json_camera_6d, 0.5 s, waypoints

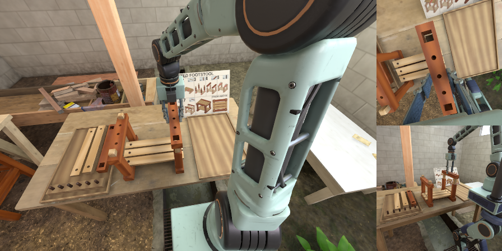R -63 -34 623, 0 65 76, 99 -11 10, 43. Base. Camera 1457, 0 -66 -75
{"arm": {"position": [-0.063, -0.034, 0.623], "rotation": [-0.144, -0.748, 0.648, 0.990, -0.108, 0.096], "gripper": 0.043}, "base": [0.000, 0.000, 0.000]}

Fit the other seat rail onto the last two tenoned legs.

{"arm": {"position": [-0.063, -0.024, 0.636], "rotation": [-0.151, -0.746, 0.648, 0.988, -0.118, 0.095], "gripper": 0.034}, "base": [0.000, 0.000, 0.000]}
